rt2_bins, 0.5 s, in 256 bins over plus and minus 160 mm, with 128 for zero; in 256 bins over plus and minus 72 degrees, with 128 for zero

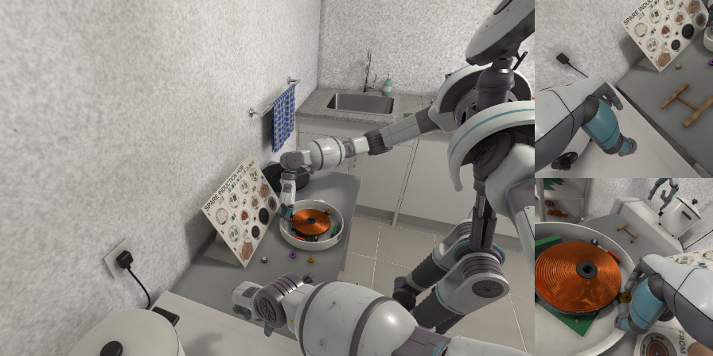R 609 -65 822, 3 -1 -100, -8 100 -2, 17, tips 24 32 134, 25 85 136, 9 54 92. L 522 500 955, 1 0 -100, -95 31 0, 50, tips 21 -10 153, 21 -106 155, 8 -54 93. Base. Camera 301 879 1702, 33 -76 -56, -93 -37 -4

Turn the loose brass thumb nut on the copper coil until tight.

0 126 129 127 128 130 205 223 127 128 128 128 128 128 128 128 128 128 128 128 128 128 128 149 128 128 128 128 128 128 128 128 128 128 128 128
